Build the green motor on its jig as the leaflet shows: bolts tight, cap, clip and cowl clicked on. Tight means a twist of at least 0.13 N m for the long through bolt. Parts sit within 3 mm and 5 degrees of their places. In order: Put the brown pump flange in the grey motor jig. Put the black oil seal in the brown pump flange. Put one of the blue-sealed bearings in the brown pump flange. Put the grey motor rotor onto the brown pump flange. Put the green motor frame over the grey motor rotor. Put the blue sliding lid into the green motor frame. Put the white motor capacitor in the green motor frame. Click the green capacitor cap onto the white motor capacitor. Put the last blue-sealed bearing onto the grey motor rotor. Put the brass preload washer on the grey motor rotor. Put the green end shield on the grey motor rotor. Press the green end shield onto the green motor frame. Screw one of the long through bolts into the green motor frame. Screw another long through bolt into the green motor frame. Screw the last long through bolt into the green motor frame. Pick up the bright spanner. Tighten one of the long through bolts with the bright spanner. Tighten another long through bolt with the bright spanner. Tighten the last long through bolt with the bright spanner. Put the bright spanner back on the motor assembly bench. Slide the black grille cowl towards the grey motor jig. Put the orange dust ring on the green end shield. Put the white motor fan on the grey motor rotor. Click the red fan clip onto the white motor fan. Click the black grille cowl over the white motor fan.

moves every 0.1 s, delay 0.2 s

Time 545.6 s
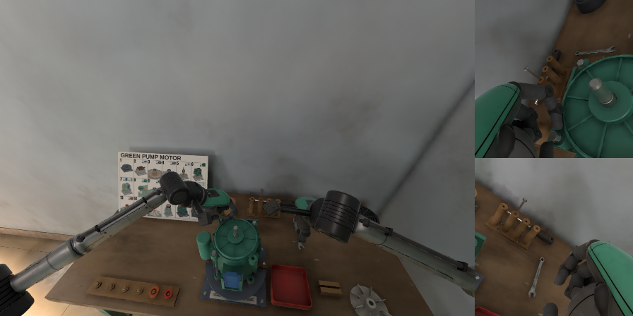C534 R539606322500600500518500598012t517528606i517566608m506543574r490540566l479539560e609572256 L484619337500600500423500437000t507464606i527442608m506456570r491459562l478459556e400582271

Lt507500500i494501500
L500500500t504495498i499507498
Lt501489496i502513496
Lt500488496i502513495
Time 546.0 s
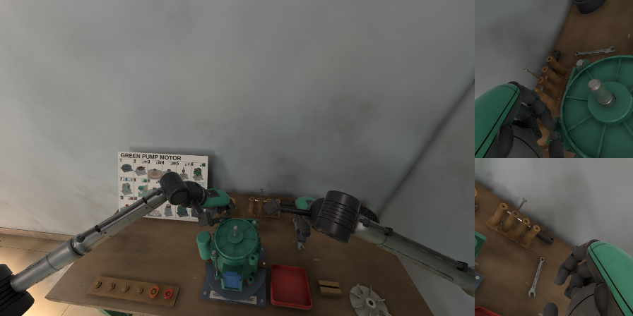C534 R539606322500600500518500598012t517528606i517566608m506543574r490540566l479539560e609572256 L484619337500600500423500437002t519466605i518441608m506456570r491459562l478459556e400582271

Lt498490497
Lt498490496
Lt498489495i503512493
hold
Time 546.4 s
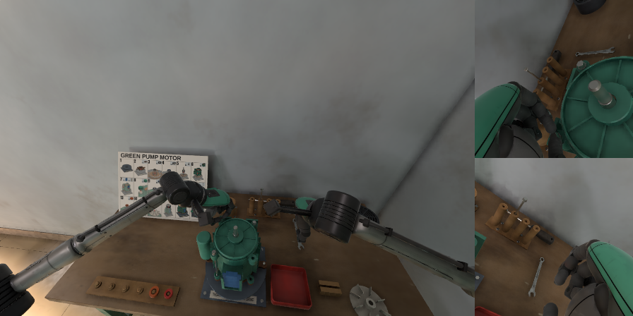C534 R539606322500600500518500598012t517528606i517566608m506543574r490540566l479539560e609572257 L484619337500600500423500437000t518464606i518442609m506456570r491459562l478459556e400582271

Lt499488494
Li498511494
Lt501488495i497511494
hold
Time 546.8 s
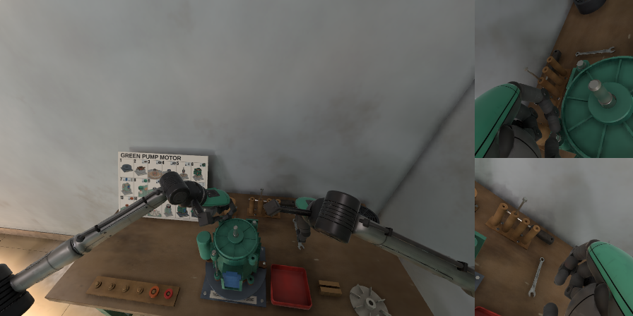C534 R539606322500600500518500598012t517528606i517566608m506543574r490540566l479539560e609572256 L484619337500600500423500437000t514462606i523444609m506456570r491459562l478459556e400582271

hold
Lt496500500i509502499
Lt494502500i510500499
Lt495503500i507499499
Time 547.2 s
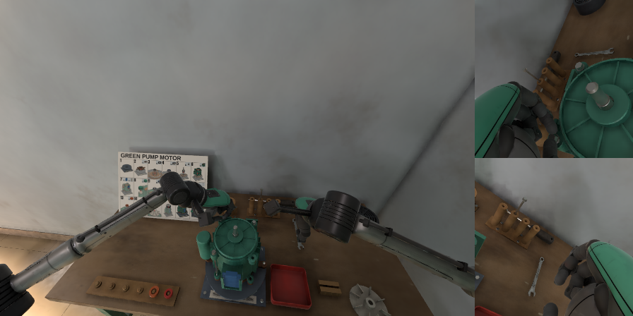C534 R539606322500600500518500598012t517528606i517566608m506543574r490540566l479539560e609572257 L484618337500600500422500437000t512462606i521443610m506456570r491459562l478459556e399582271

L500500500t502504500i500495500
Lt508503499i494494500
Lt510503500i491495500
Lt508501500i493499500
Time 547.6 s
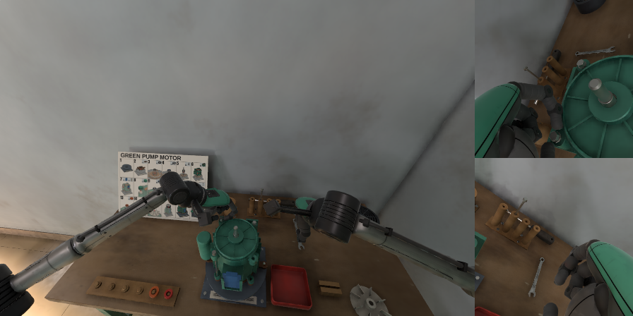C534 R539606322500600500518500598012t517528606i517566608m506543574r490540566l479539560e609572256 L484619337500600500423500437003t511466606i525440609m506456570r491459562l478459556e400582271

Lt504497499i497505499
Lt502491497i501511497
Lt501488496i502513495
Lt498491497i502512495
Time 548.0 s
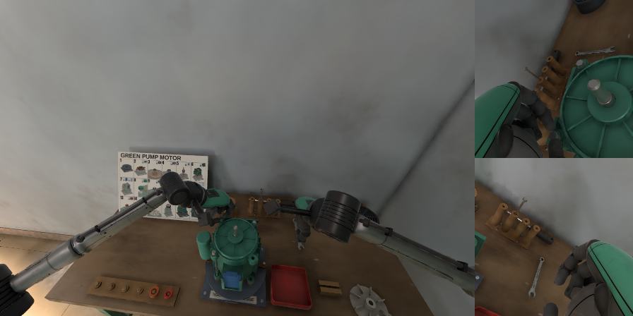C534 R539606322500600500518500598012t517528606i517566608m506543574r490540566l479539560e609572256 L484619337500600500423500437000t519464605i519442608m506456570r491459562l478459556e400582271

Lt498490496
Lt498490495i502512493
hold
Lt498489495
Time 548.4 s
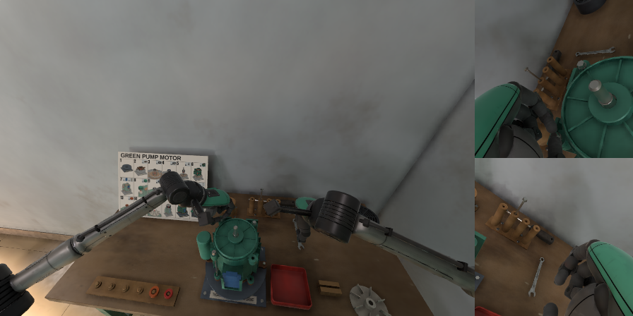C534 R539606322500600500518500598012t517528606i517566608m506543574r490540566l479539560e609572256 L484618337500600500423500437000t517463606i519442610m506456570r491459562l478459556e400582271

L500501500
Lt498488495
Li502513494
Lt500488495i503513494
Lt494499500i508503499
Lt492502499i506500498
Li503495500
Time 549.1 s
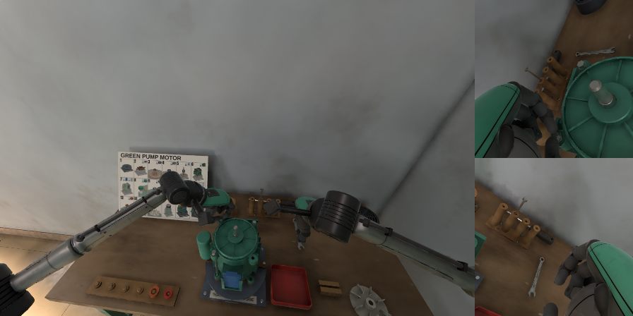C534 R539606322500600500518500598012t517528606i517566608m506543574r490540566l479539560e609572257 L484618337500600500423500437000t514462607i522443610m506456570r491459562l478459556e400582271

Lt500504500i501495500
Lt506504500i496495500
Lt510504500i491495500
Lt509502500i491497500
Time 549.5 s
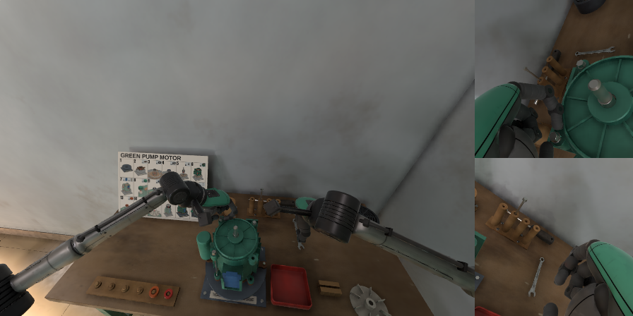C534 R539606322500600500518500598012t517528606i517566608m506543574r490540566l479539560e609572256 L484619337500600500423500437000t507464606i528443608m506456570r491459562l478459556e400582271

Lt506499499i495502499
Lt503493498i500509498
Lt501489496i502513496
Lt498489496i502512495
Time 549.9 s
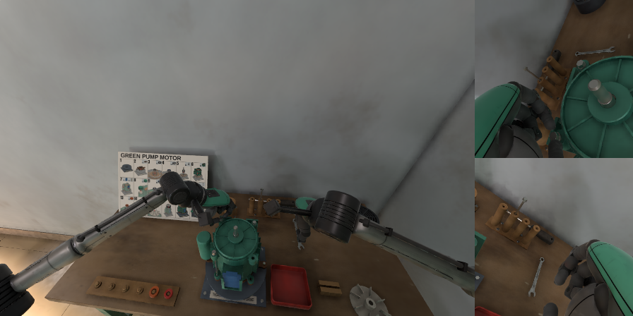C534 R539606322500600500518500598012t517528606i517566608m506543574r490540566l479539560e609572256 L484619337500600500423500437003t519466605i518440608m506456570r491459562l478459556e400582271

hold
hold
Lt499489495i503512494
hold
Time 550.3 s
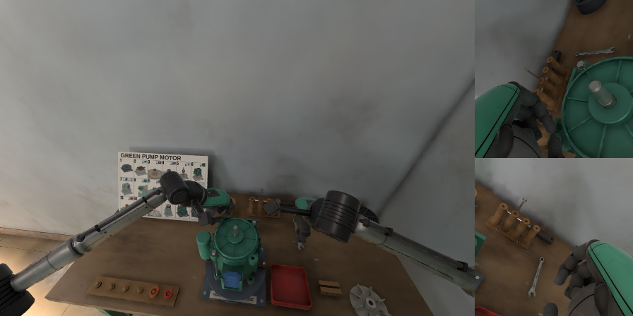C534 R539606322500600500518500598012t517528606i517566608m506543574r490540566l479539560e609572257 L484618337500600500423500437000t518464606i518442609m506456570r491459562l478459556e400582271

Lt498488494
Lt500488494i497512493
Li496511494
Lt502488495
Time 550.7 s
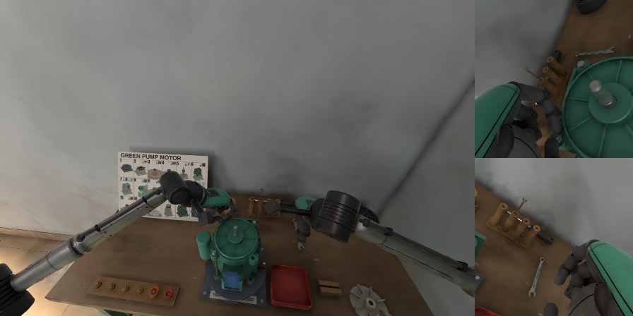C534 R539606322500600500518500598012t517528606i517566608m506543574r490540566l479539560e609572256 L484618337500600500423500437000t513462606i525445609m506456570r491459562l478459556e400582271

Lt498499500i500499500
Lt496501500i501497500
Lt495503500i502495501
Lt498504500i502496501
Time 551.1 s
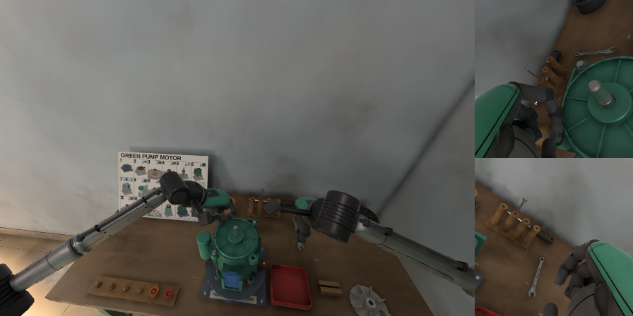C534 R539606322500600500518500598012t517528606i517566608m506543574r490540566l479539560e609572257 L484619337500600500423500437000t510461606i526446608m506456570r491459562l478459556e400582271

Lt504504500i498495500
Lt509503500i493495500
Lt511503500i491496500
Lt507500499i493500499
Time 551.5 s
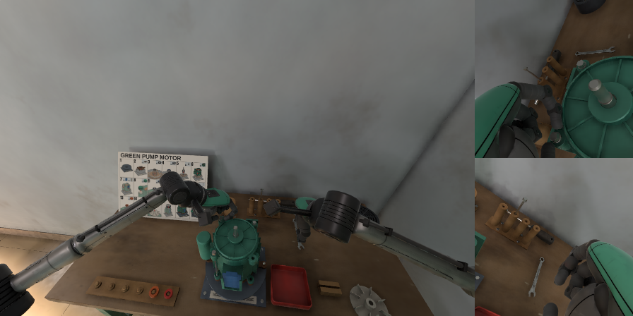C534 R539606322500600500518500598012t517528606i517566608m506543574r490540566l479539560e609572256 L484619337500600500423500437003t512466606i524440609m506456570r491459562l478459556e400582271

Lt504496498i498506498
Lt501490496i501512496
Lt500488496i502513496
Lt498490496i502511495
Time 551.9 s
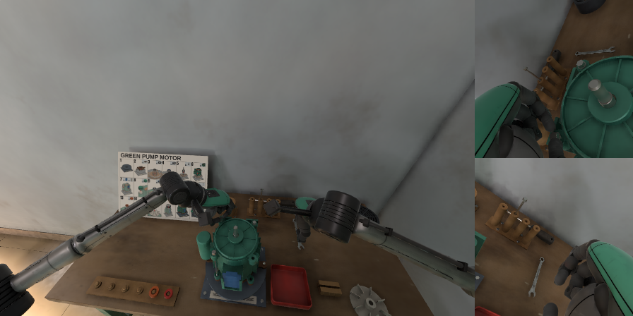C534 R539606322500600500518500598012t517528606i517566608m506543574r490540566l479539560e609572256 L484619337500600500423500437000t519464605i518442608m506456570r491459562l478459556e400582271

hold
Lt499489495i502511494
hold
Lt500489495
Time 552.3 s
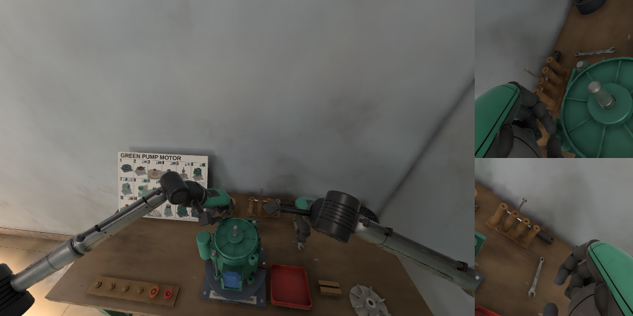C534 R539606322500600500518500598012t517528606i517566608m506543574r490540566l479539560e609572257 L484618337500600500423500437000t516463606i518443609m506456570r491459562l478459556e400582271

Lt500488494i503512494
hold
Lt500487494
Li495510494
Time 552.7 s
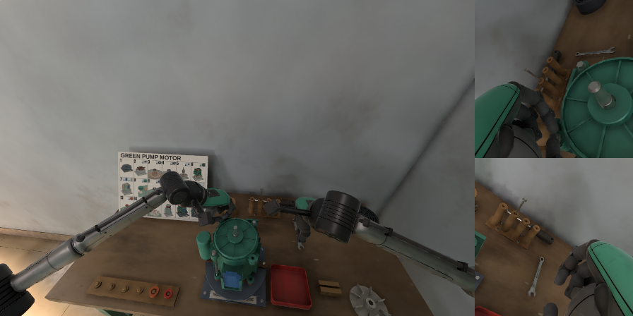C534 R539606322500600500518500598012t517528606i517566608m506543574r490540566l479539560e609572257 L484618337500600500423500437000t515463606i525446609m506456570r491459562l478459556e400582271

Lt496500500i501498500
Lt495504500i504493502
Lt495506501
L501501502t500505500i501493502
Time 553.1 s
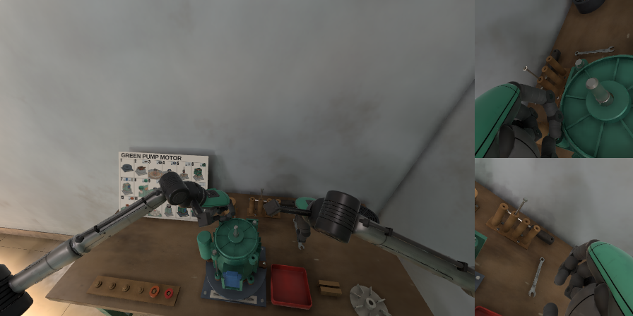C534 R539606322500600500518500598012t517528606i517566608m506543574r490540566l479539560e609572257 L484619337500600500423500437000t509461605i525448607m506456570r491459562l478459556e400582271

Lt507504500i495494501
Lt510503500i491495501
Lt509502500i492498500
Lt505498499i496503499
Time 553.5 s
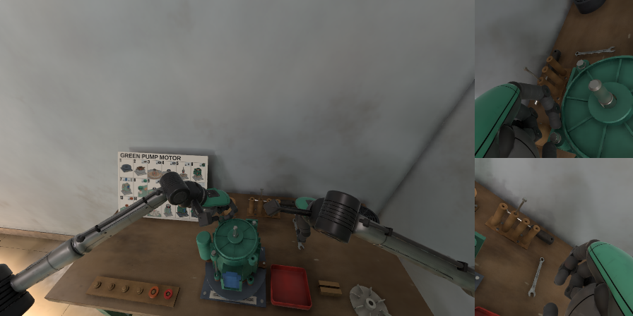C534 R539606322500600500518500598012t517528606i517566608m506543574r490540566l479539560e609572256 L484619337500600500423500437004t512466606i524440609m506456570r491459562l478459556e400582271

Lt502492498i500509497
Lt501488496i502513495
Lt499490496i502512495
Lt498490496
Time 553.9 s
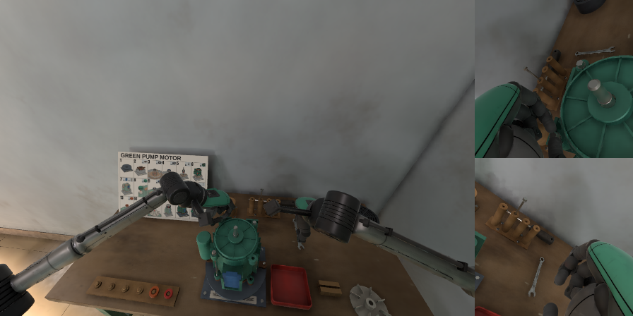C534 R539606322500600500518500598012t517528606i517566608m506543574r490540566l479539560e609572256 L484619337500600500423500437000t519464605i519443608m506456570r491459562l478459556e400582271

Lt498490495
Lt498490495
Lt498489494i502512493
hold
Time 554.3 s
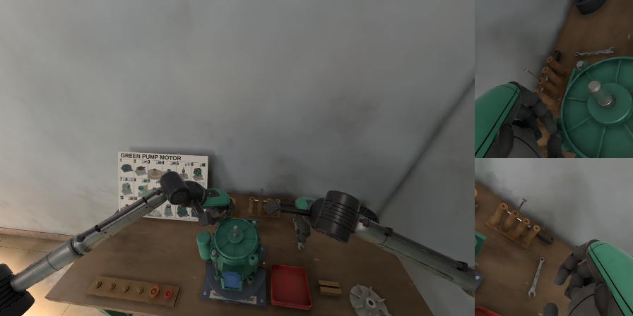C534 R539606322500600500518500598012t517528606i517566608m506543574r490540566l479539560e609572257 L484619337500600500423500437000t517463606i519443609m506456570r491459562l478459556e400582271

Lt499488495i502512494
hold
Lt500488495
Lt494499500i505503499
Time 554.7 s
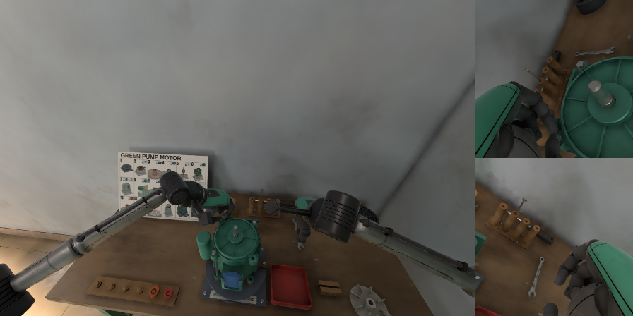C534 R539606322500600500518500598012t517528606i517566608m506543574r490540566l479539560e609572257 L484618337500600500423500437000t515462606i521443610m506456570r491459562l478459556e400582271

Lt493501499i507501499
Lt493502499i506499499
Lt498503500i502496500
Lt504504500i497494500
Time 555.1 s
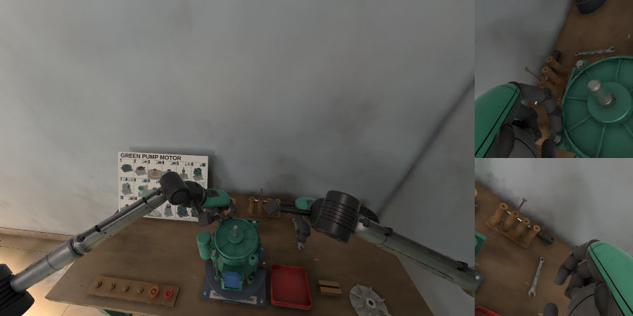C534 R539606322500600500518500598012t517528606i517566608m506543574r490540566l479539560e609572256 L484619337500600500423500437000t509462606i527445609m506456570r491459562l478459556e400582271

Lt509504500i492495500
Lt510503500i491496500
Lt507500500i494501500
Lt503495498i498507498
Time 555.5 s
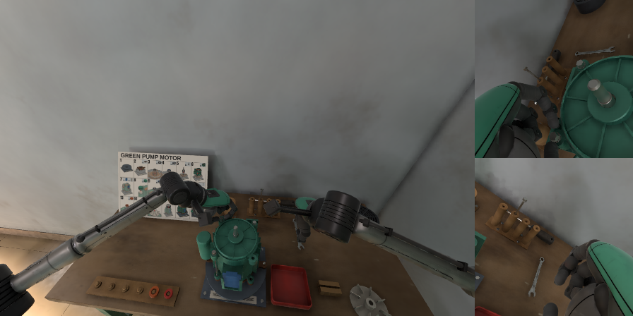C534 R539606322500600500518500598012t517528606i517566608m506543574r490540566l479539560e609572256 L484619337500600500423500437005t514467606i522439608m506456570r491459562l478459556e400582271

Lt501489496i501513496
Lt501488495i502513495
Lt498490496
hold
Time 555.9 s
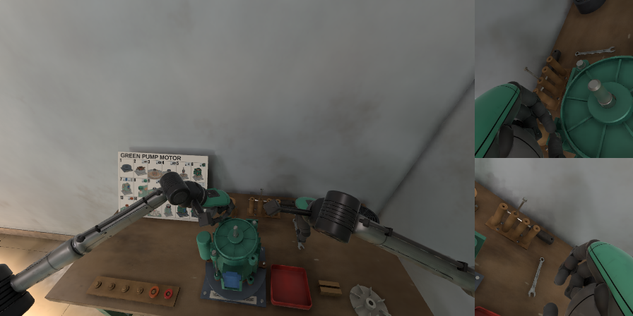C534 R539606322500600500518500598012t517528606i517566608m506543574r490540566l479539560e609572256 L484619337500600500423500437000t519464606i518442609m506456570r491459562l478459556e400582271

Lt498489495
Li503512493
Lt498489494
Lt498488494
Li498512494
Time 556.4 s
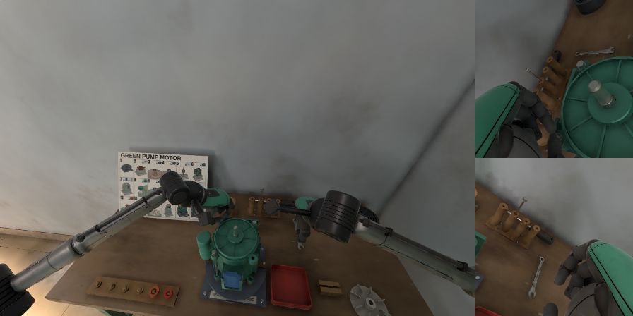C534 R539606322500600500518500598012t517528606i517566608m506543574r490540566l479539560e609572257 L484618337500600500423500437000t517463606i519442609m506456570r491459562l478459556e400582271

Lt501488495
Lt503488495
Lt498501500i506499499
Lt496503500i507497500
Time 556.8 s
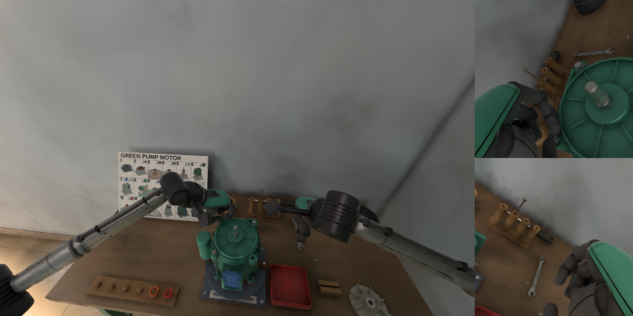C534 R539606322500600500518500598012t517528606i517566608m506543574r490540566l479539560e609572257 L484619337500600500422500437000t511462606i522445609m506456570r491459562l478459556e399582271

Lt497504500i506495500
Lt502504500i500495500
Lt508503500i494495500
Lt511503500i491496500
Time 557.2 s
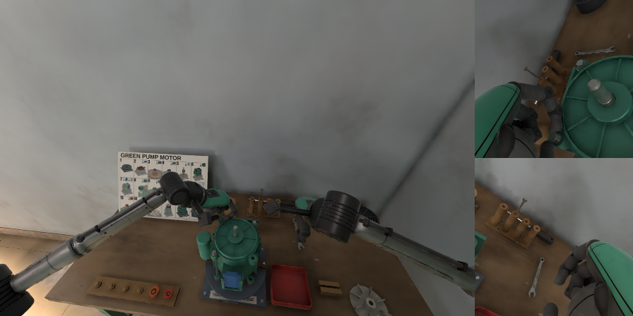C534 R539606322500600500518500598012t517528606i517566608m506543574r490540566l479539560e609572256 L484619337500600500423500437000t507464606i527444608m506456570r491459562l478459556e400582271

Lt508501500i493499500
Lt504497499i497504499
Lt501491497i500510497
Lt501488495i502513495
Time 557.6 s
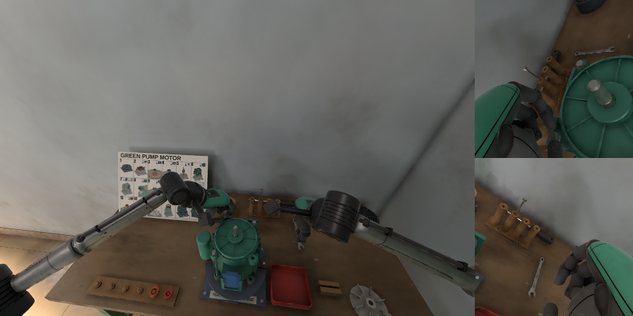C534 R539606322500600500518500598012t517528606i517566608m506543574r490540566l479539560e609572256 L484619337500600500423500437005t518467606i519439608m506456570r491459562l478459556e400582271

Lt498491496i502512495
Lt498490496
Lt498490495
Lt499489495
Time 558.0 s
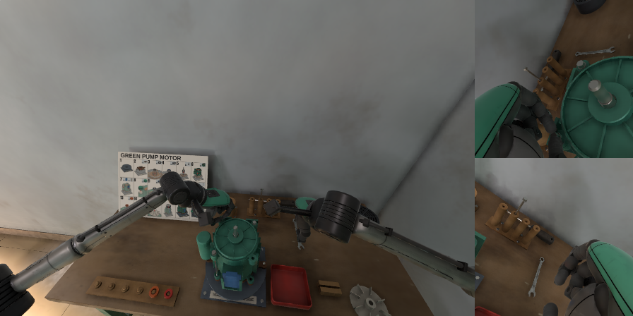C534 R539606322500600500518500598012t517528606i517566608m506543574r490540566l479539560e609572256 L484619337500600500423500437000t518464606i518443609m506456570r491459562l478459556e400582271

Lt499489494
Li503512494
Lt499488495
hold
Lt500488495i498512494
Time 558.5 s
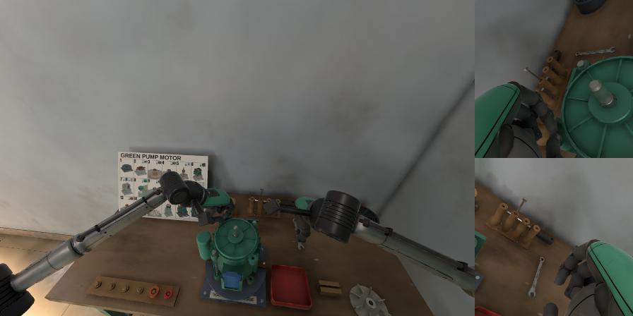C534 R539606322500600500518500598012t517528606i517566608m506543574r490540566l479539560e609572256 L484619337500600500423500437000t515463606i523444609m506456570r491459562l478459556e400582271

Lt495499500i502501500
Lt494502500i503498500
Lt495504500i503495500
Lt500504500i501495500
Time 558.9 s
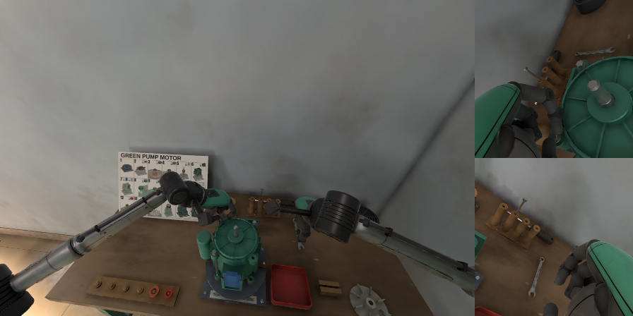C534 R539606322500600500518500598012t517528606i517566608m506543574r490540566l479539560e609572257 L484619337500600500423500437000t509461606i526446609m506456570r491459562l478459556e400582271

Lt506504499i496494500
Lt510503499i492495500
Lt510502500i492497500
Lt506499500i495502500
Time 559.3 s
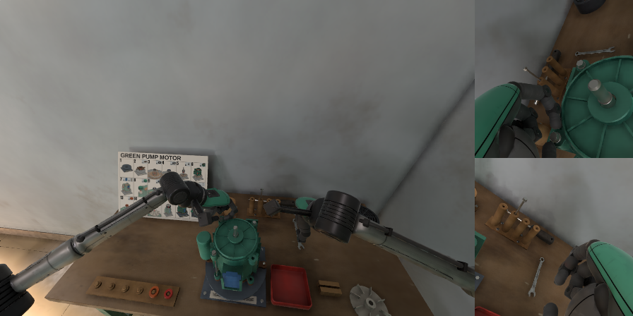C534 R539606322500600500518500598012t517528606i517566608m506543574r490540566l479539560e609572256 L484619337500600500423500437003t511466605i525440608m506456570r491459562l478459556e400582271

Lt502494498i499508498
Lt500489496i501513496
Lt498489496i502512495
hold
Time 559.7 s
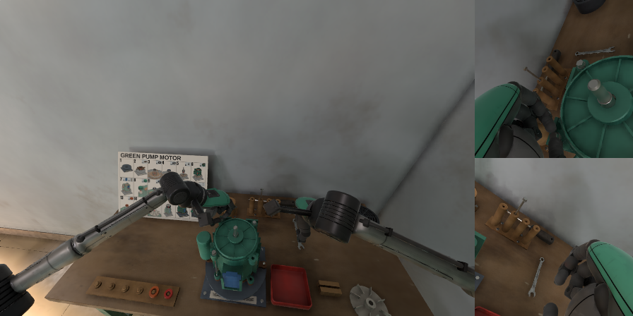C534 R539606322500600500518500598012t517528606i517566608m506543574r490540566l479539560e609572256 L484619337500600500423500437000t519464605i518443608m506456570r491459562l478459556e400582271

hold
Lt499490495i502511493
Lt499489494
Lt499489495i503512494
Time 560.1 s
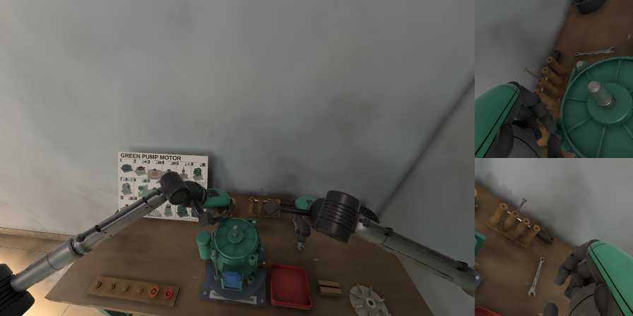C534 R539606322500600500518500598012t517528606i517566608m506543574r490540566l479539560e609572257 L484619337500600500423500437000t517463606i518443609m506456570r491459562l478459556e400582271

Lt499488495
Lt499488495
Li497511494
Lt496499500i501501500
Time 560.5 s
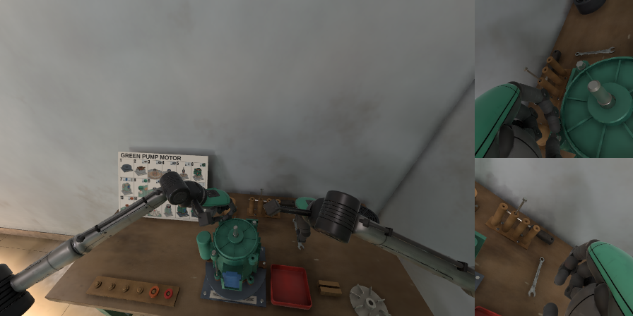C534 R539606322500600500518500598012t517528606i517566608m506543574r490540566l479539560e609572257 L484619337500600500423500437000t514462606i525445609m506456570r491459562l478459556e400582271

Lt496501500i505499499
Lt495502500i507498499
Lt497503500i503496500
L500500500t503504499i498495500
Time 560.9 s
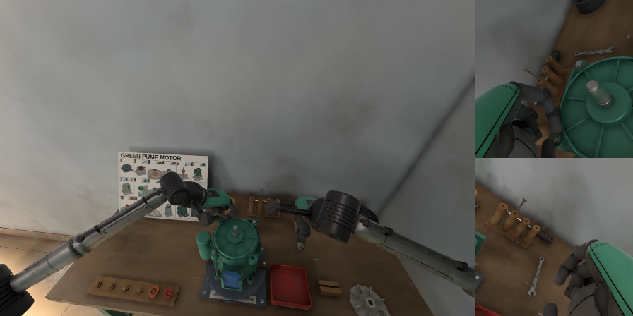C534 R539606322500600500518500598012t517528606i517566608m506543574r490540566l479539560e609572257 L484619337500600500423500437000t509462606i526445608m506456570r491459562l478459556e399582271

Lt509504499i493495500
Lt511503500i491496500
Lt508501500i494500500
Lt504496499i498506499
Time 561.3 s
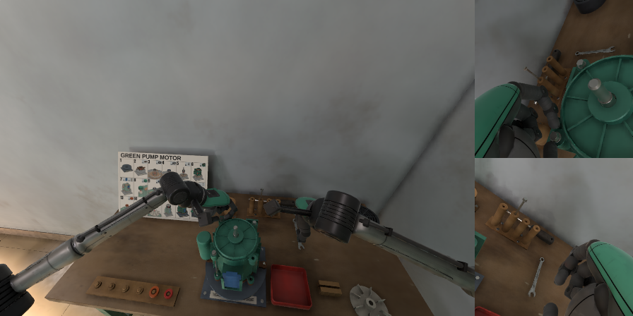C534 R539606322500600500518500598012t517528606i517566608m506543574r490540566l479539560e609572257 L484619337500600500423500437004t513467605i523439608m506456570r491459562l478459556e400582271

Lt501490497i501512497
Lt501488496i502513495
Lt498490496
Li502511494
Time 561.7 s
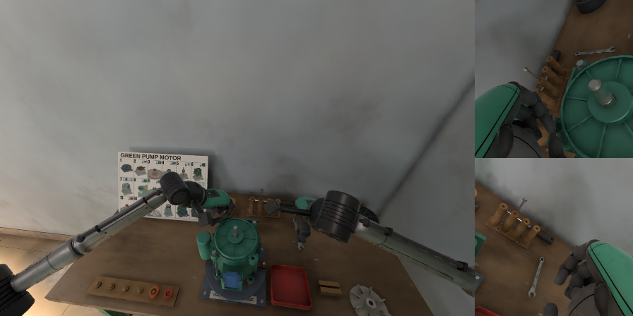C534 R539606322500600500518500598012t517528606i517566608m506543574r490540566l479539560e609572256 L484619337500600500423500437000t519464606i519443609m506456570r491459562l478459556e400582271

Lt499489495
Lt500489495i502511494
hold
Lt499488495i500512494
